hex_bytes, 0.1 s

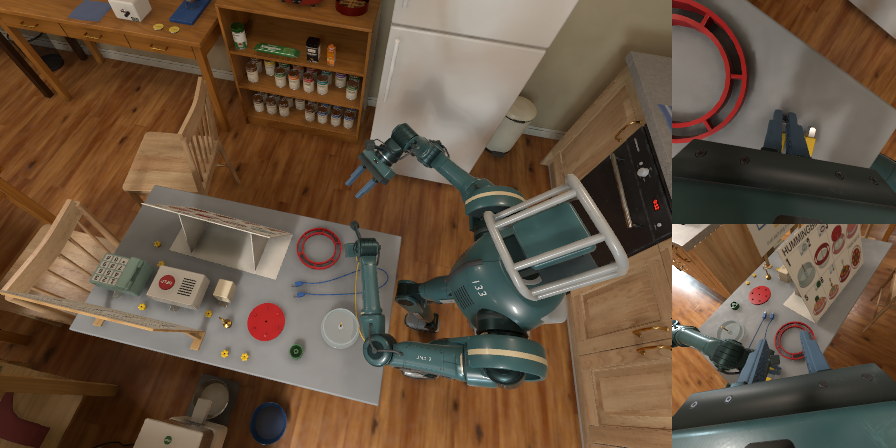R 88 833 582, -64 65 -41, -55 0 84, 44. L 121 1134 511, -5 93 37, 99 0 14, 7. Base. Camera 1151, 3 88 48, 100 -4 0

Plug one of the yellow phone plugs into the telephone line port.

8008008008008008009A57F97E77617D78187CFFFF800800800
